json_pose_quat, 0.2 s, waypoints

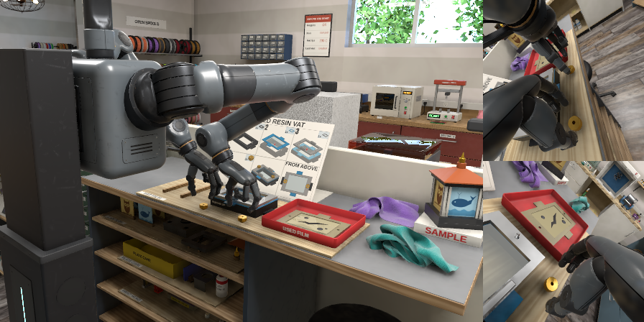R 401 -139 64, -2 0 -100, 21 -98 -1, 57, tips 17 5 124, 26 78 125, 6 79 125, -13 40 67. L 398 21 63, -1 0 -100, -35 94 0, 46, tips 17 -16 124, 26 -78 125, 6 -78 124, -13 -40 66. Base. Camera -472 -839 473, 75 61 -24, 63 -77 2
{"right": {"position": [0.401, -0.139, 0.064], "rotation": [0.002, -0.994, -0.108, 0.011], "gripper": 0.057, "thumb": [0.017, 0.005, 0.124], "index": [0.026, 0.078, 0.125], "middle": [0.006, 0.079, 0.125], "ring": [-0.013, 0.040, 0.067]}, "left": {"position": [0.398, 0.021, 0.063], "rotation": [0.004, 0.179, -0.984, -0.001], "gripper": 0.046, "thumb": [0.017, -0.016, 0.124], "index": [0.026, -0.078, 0.125], "middle": [0.006, -0.078, 0.124], "ring": [-0.013, -0.040, 0.066]}, "base": [0.000, 0.000, 0.000]}

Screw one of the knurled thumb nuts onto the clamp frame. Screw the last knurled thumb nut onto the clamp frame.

{"right": {"position": [0.401, -0.139, 0.045], "rotation": [0.004, -0.995, -0.103, 0.007], "gripper": 0.044, "thumb": [0.017, 0.014, 0.124], "index": [0.026, 0.075, 0.124], "middle": [0.006, 0.075, 0.124]}, "left": {"position": [0.398, 0.021, 0.043], "rotation": [0.000, 0.179, -0.984, -0.001], "gripper": 0.039, "thumb": [0.017, -0.022, 0.123], "index": [0.026, -0.074, 0.124], "middle": [0.006, -0.075, 0.124], "ring": [-0.013, -0.041, 0.066]}, "base": [0.000, 0.000, 0.001]}
